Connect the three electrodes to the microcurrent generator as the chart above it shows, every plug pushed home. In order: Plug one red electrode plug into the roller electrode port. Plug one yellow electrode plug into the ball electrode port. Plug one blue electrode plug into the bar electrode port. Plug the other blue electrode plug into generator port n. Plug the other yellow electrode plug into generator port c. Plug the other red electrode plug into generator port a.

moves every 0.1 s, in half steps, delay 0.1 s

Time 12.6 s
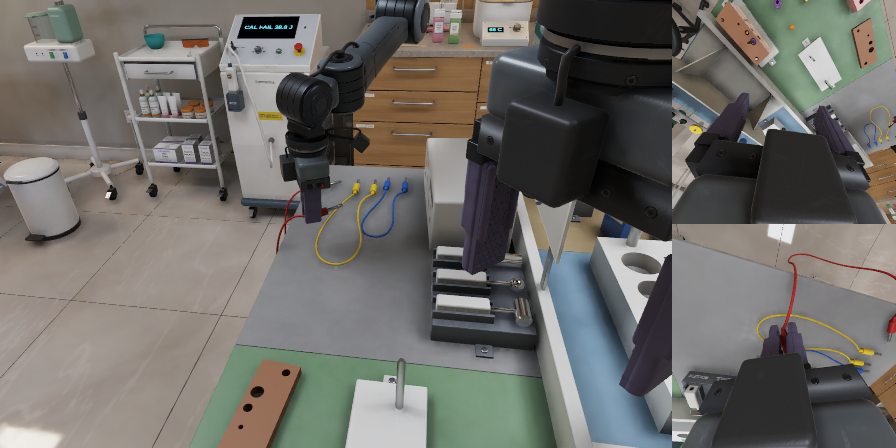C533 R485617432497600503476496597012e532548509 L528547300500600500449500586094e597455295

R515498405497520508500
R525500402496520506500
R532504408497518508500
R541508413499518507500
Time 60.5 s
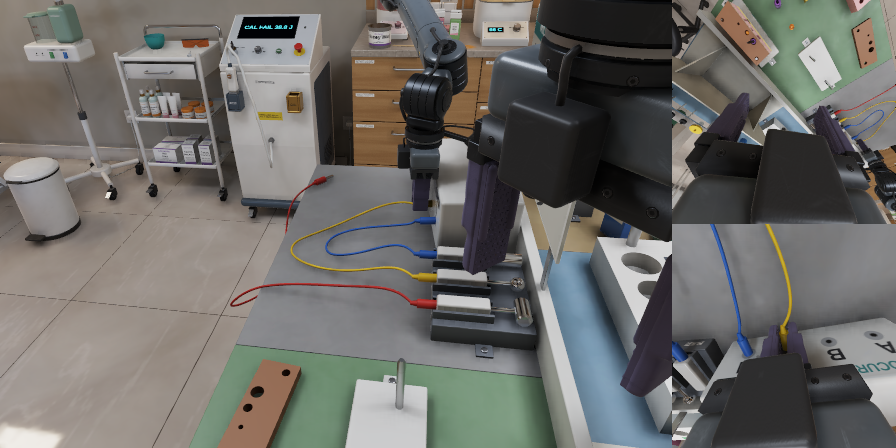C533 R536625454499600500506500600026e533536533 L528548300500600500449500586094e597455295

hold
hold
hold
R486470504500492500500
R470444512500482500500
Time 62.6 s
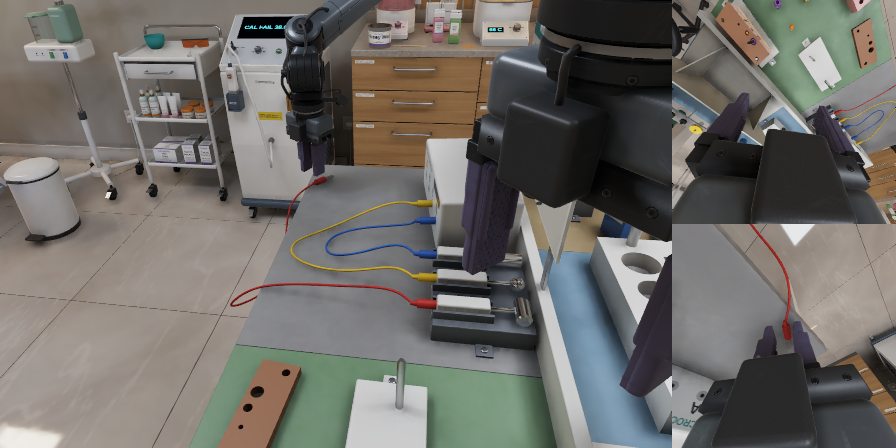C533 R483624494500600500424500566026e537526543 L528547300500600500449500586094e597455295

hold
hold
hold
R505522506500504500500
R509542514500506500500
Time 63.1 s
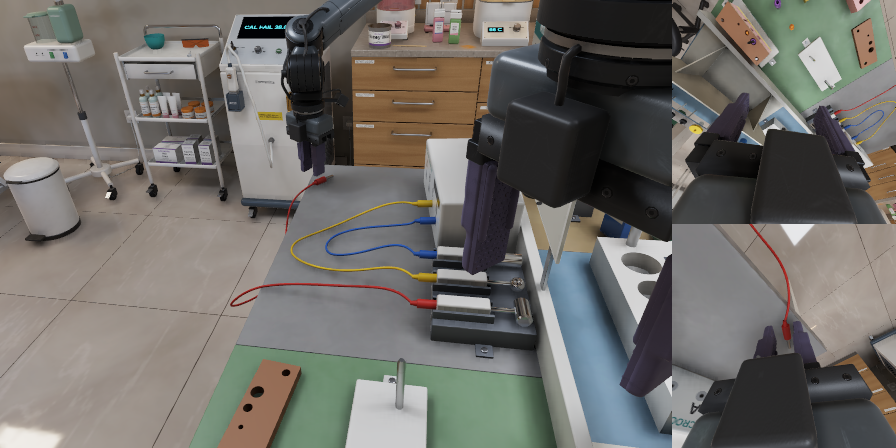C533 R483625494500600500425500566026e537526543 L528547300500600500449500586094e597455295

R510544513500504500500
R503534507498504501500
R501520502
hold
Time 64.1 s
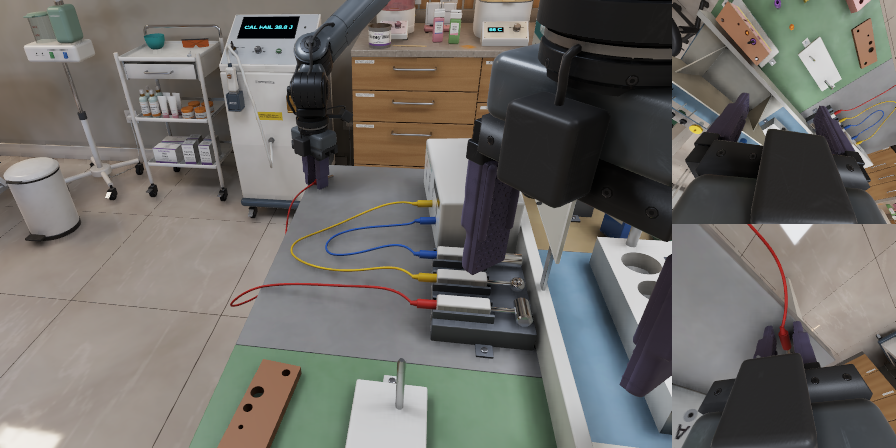C533 R485634496500600500427500569021e537527542 L528547300500600500449500586094e597455295

R500500500500500500497
hold
hold
R500500500500500500496
R500504500500500500509
R500508500
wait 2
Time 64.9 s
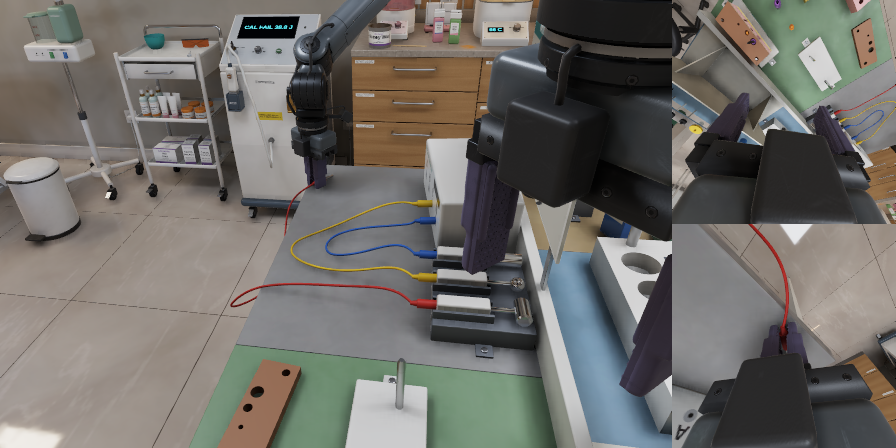C533 R484634496500600500427500569013e537527542 L528547300500600500449500586094e597455295

hold
hold
hold
hold
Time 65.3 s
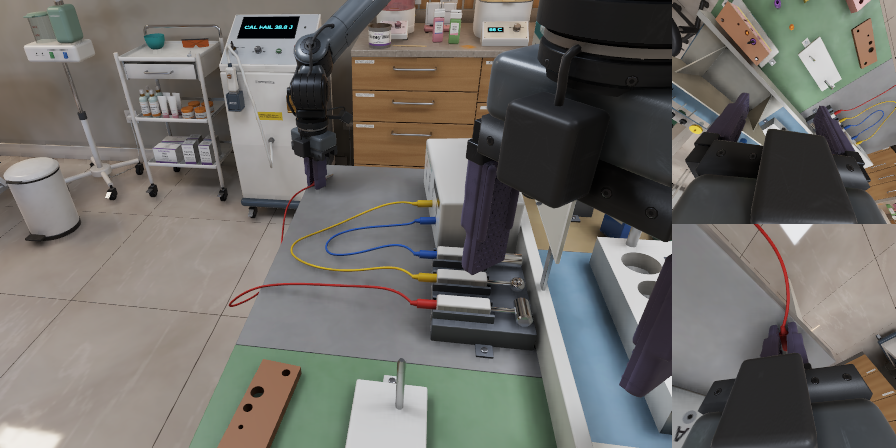C533 R484634496500600500427500569013e537527542 L528548300500600500449500586094e597455295

hold
R500472500500508500490
R506442499500520500500
R528430494500532500500
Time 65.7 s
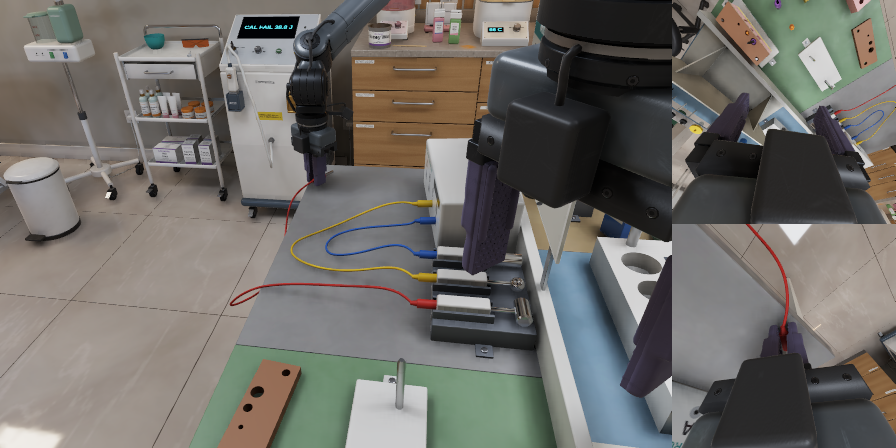C533 R485628496500600500432500574013e540526542 L528547300500600500449500586094e597455295

R554436484500542500500
R579460476502548499500
R593484472502550499500
R600496469500550500500
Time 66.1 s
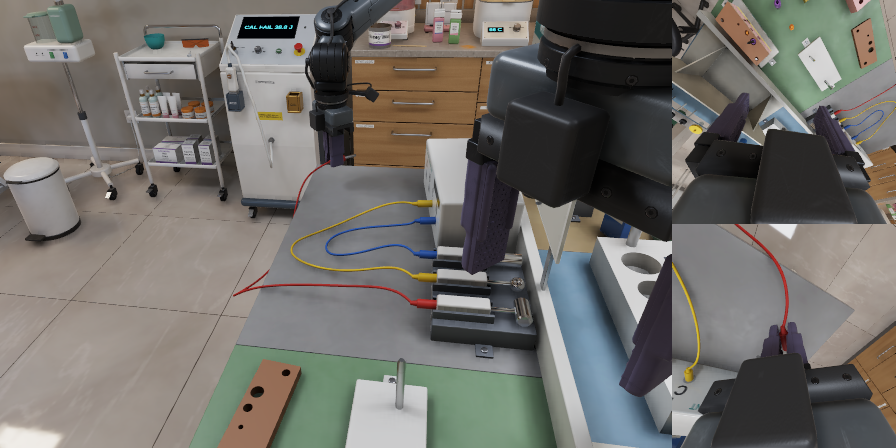C533 R501619491500600500462500592012e558520539 L528547300500600500449500586094e597455295

R601500471498548501500
R596508473499546503500
R589514478501542502500
R571524487500534500500
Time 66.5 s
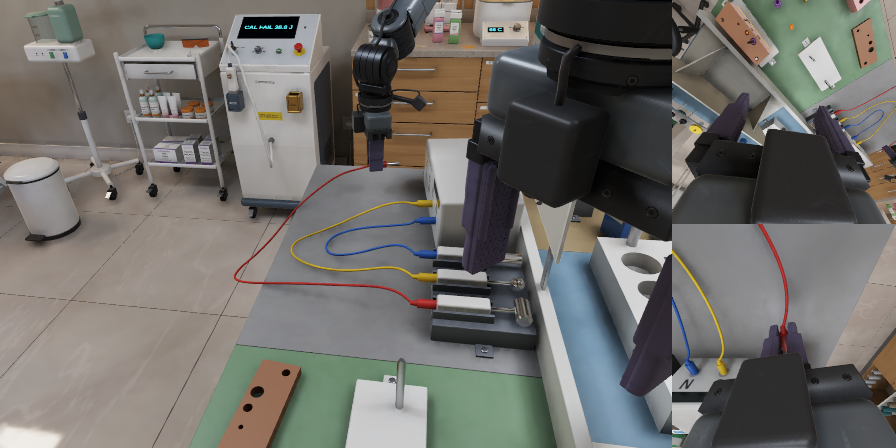C533 R519620486500600500492500600012e567511540 L528548300500600500449500586094e597455295

R548532493500524500500
R525522497
hold
hold
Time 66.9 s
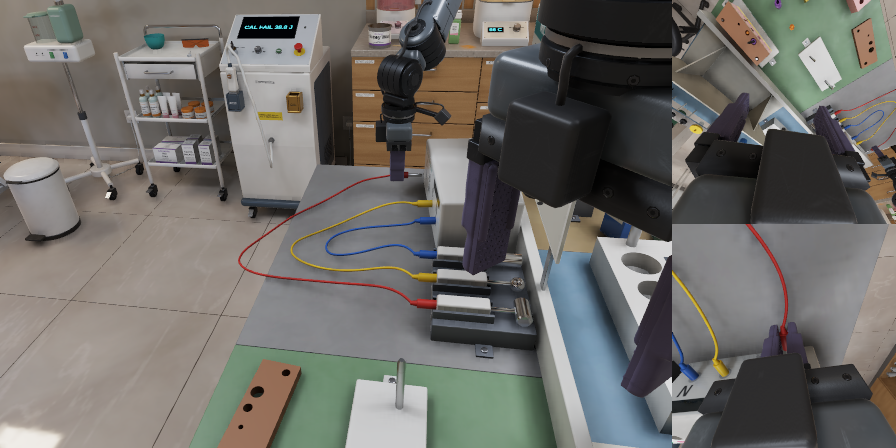C533 R529625484500600500506500600012e572510537 L528547300500600500449500586094e597455295

hold
hold
R504500500
R509502500
R513502500
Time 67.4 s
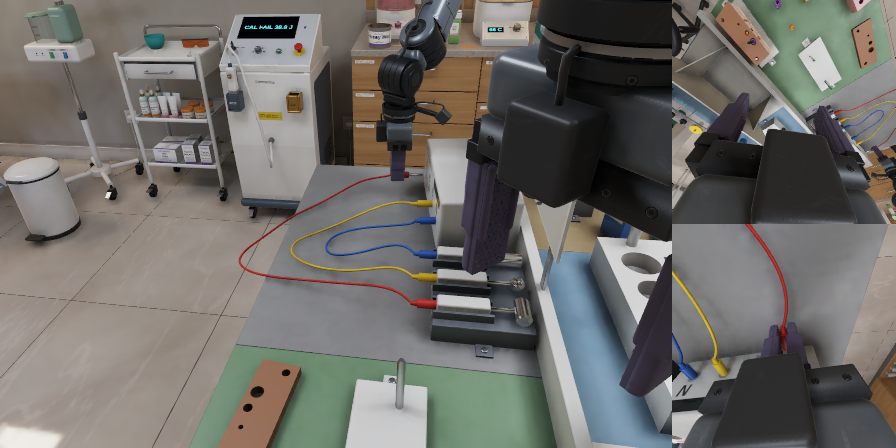C533 R529625484500600500506500600012e572510537 L528547300500600500449500586094e597455295

R511500499
R511500499
R513500499
R513500499
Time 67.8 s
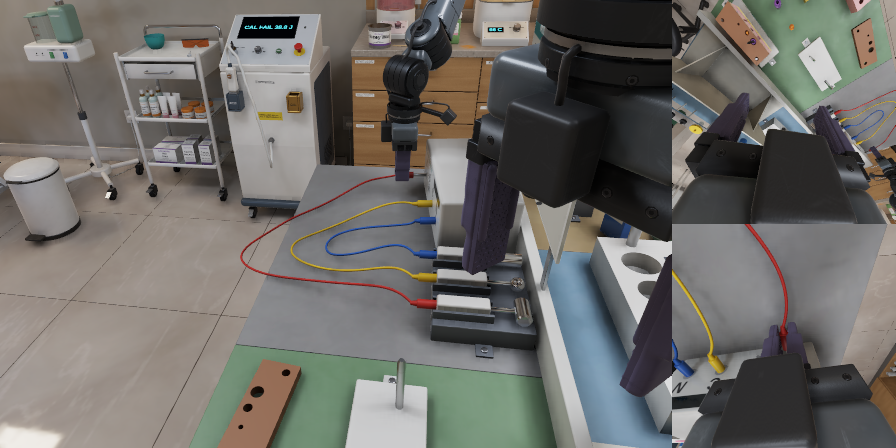C533 R531625484500600500506500600012e573509537 L528547300500600500449500586094e597455295

R511500499
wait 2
R502500499
hold
R504500500
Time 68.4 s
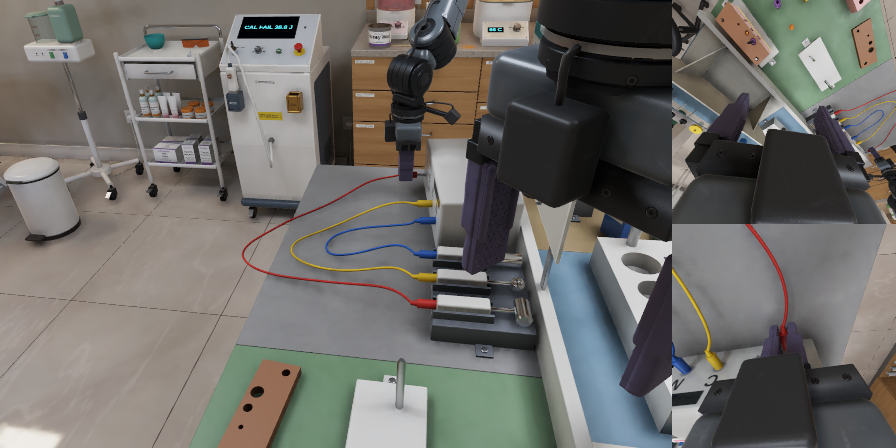C533 R533625484500600500506500600012e573508537 L528547300500600500449500586094e597455295

R515500500
R523500498501502497500
R530502497500502496500e496496506
R528500498500500496500e489496514
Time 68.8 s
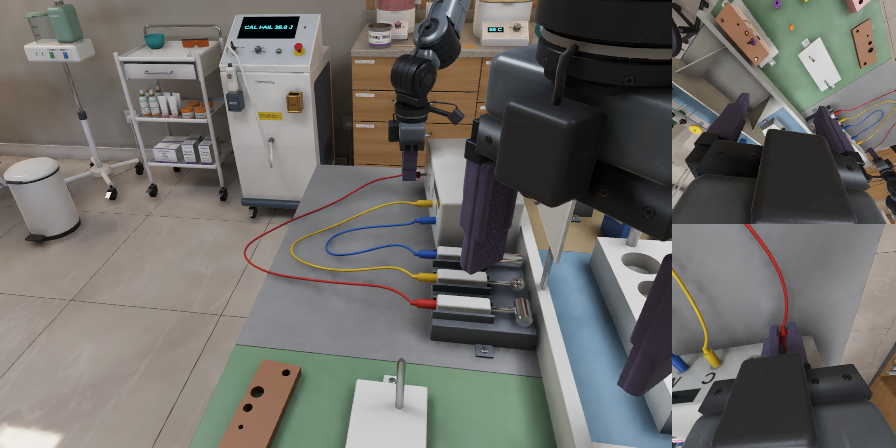C533 R535625484500600500507500600012e573507537 L528547300500600500449500586094e597455295

R531500496e491496513
R536500497e492496510
R536500497499500494500e495496509
R528500498e496496506
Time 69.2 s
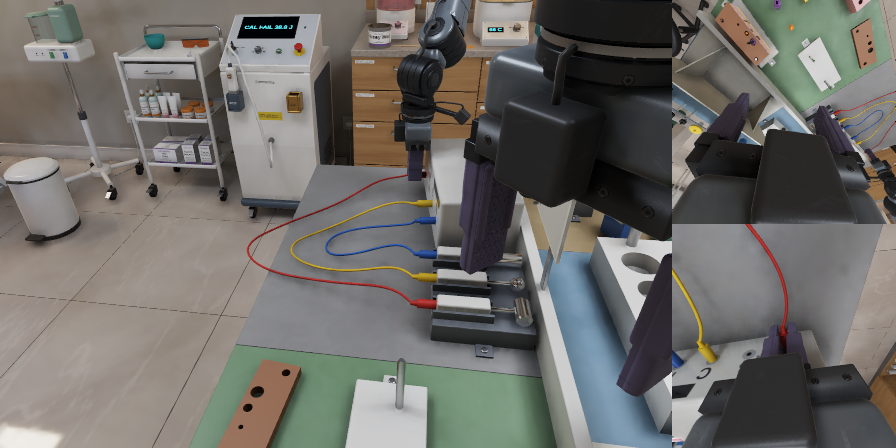C533 R538625484500600500507500600012e571507539 L528547300500600500449500586094e597455295

hold
hold
hold
hold
R510500498499500498514
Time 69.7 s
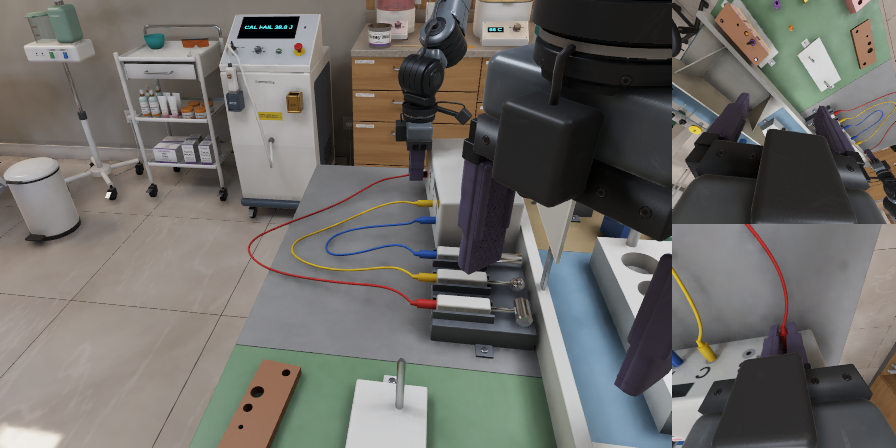C533 R539625484500600500507500600012e571507540 L527547300500600500449500586094e597455295

R502500499500500500500
R500500500
hold
hold
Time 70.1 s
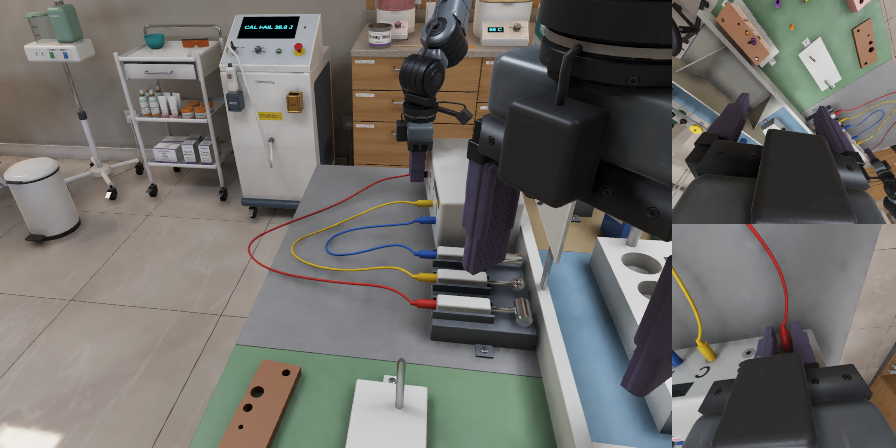C533 R539625484500600500507500600026e571507540 L528548300500600500449500586094e597455295

hold
hold
hold
R485468500e462492537
R468434502500500500540e426482568
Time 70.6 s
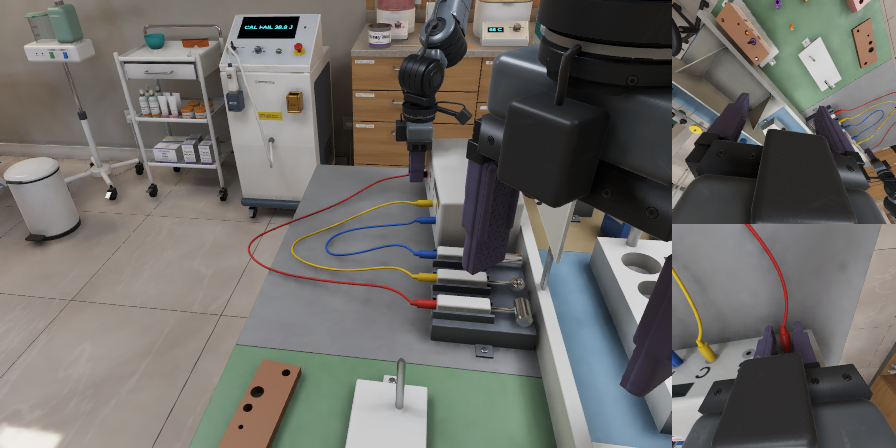C533 R538622484500600500507500600026e567506543 L528547300500600500449500586094e597455295

R440424508500500500540e409478571
R426428506500502500540e406478563
R425442504500500500540e416482548
R437456503500500500540e441488530
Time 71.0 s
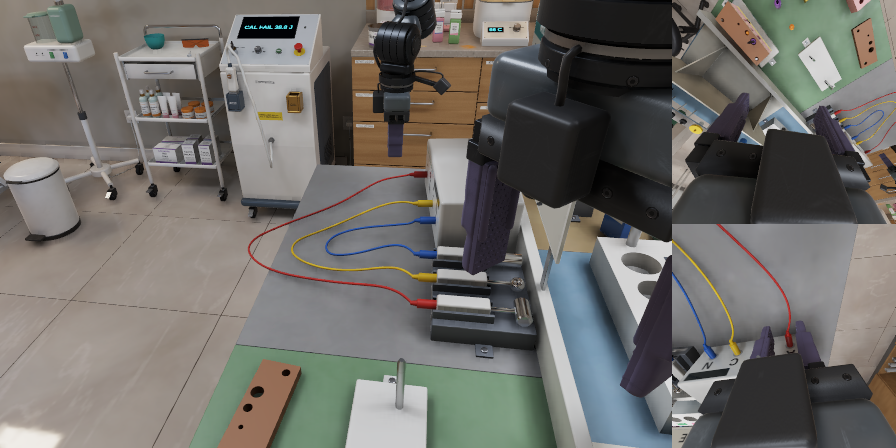C533 R523607485500600500507500600048e548502557 L528548300500600500449500586094e597455295

R444464502500500500540e466498513
R448466502500500500532e478510501
R451468503e473526495
R460476505e466530494
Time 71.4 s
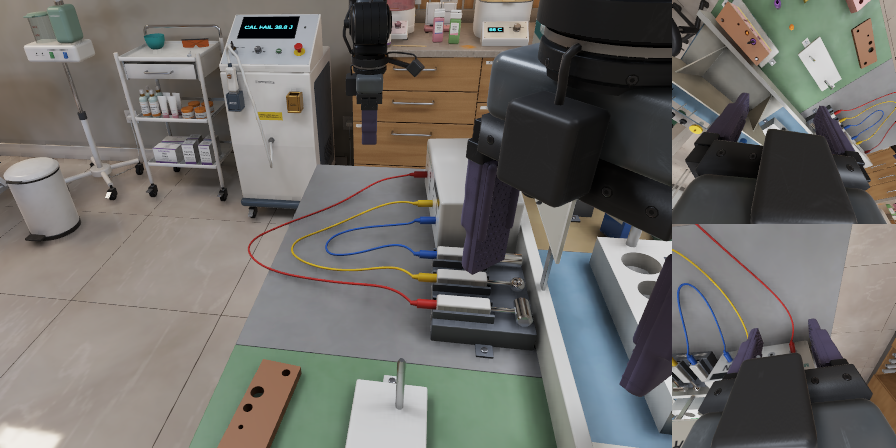C533 R511599486499600500507500600066e541504558 L528548300500600500449500586094e597455295

R479488507
hold
hold
hold
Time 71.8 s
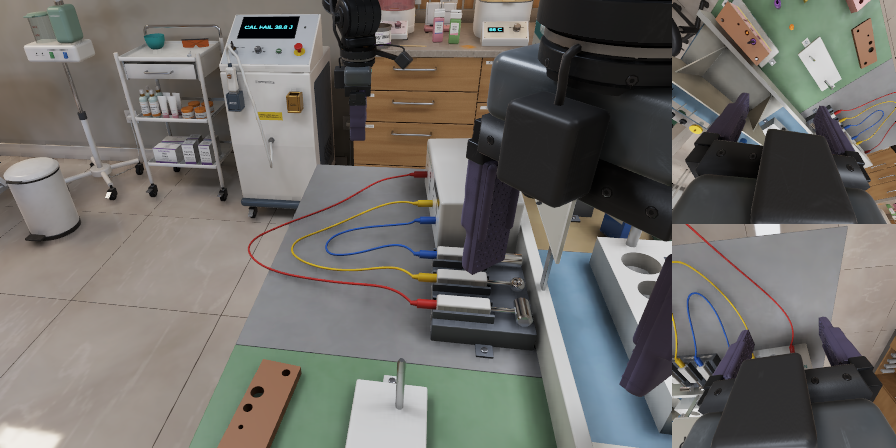C533 R509597487499600500508500600094e538505558 L528548300500600500449500586094e597455295

hold
hold
hold
hold
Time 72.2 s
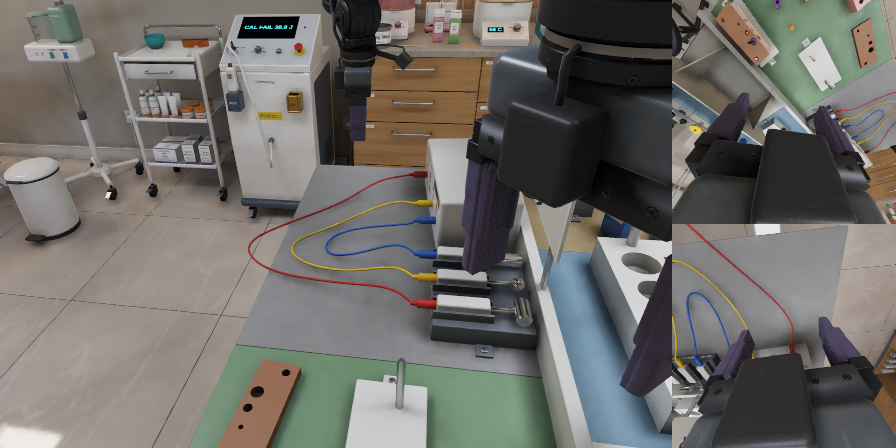C533 R509597487499600500508500600094e538506558 L528547300500600500449500586094e597455295

hold
hold
hold
hold
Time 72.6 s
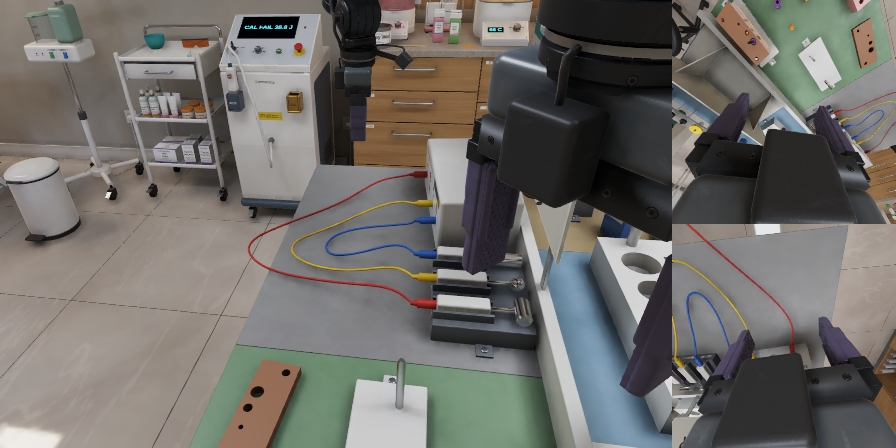C533 R509597487500600500508500600094e538506558 L528548300500600500449500586094e597455295

done
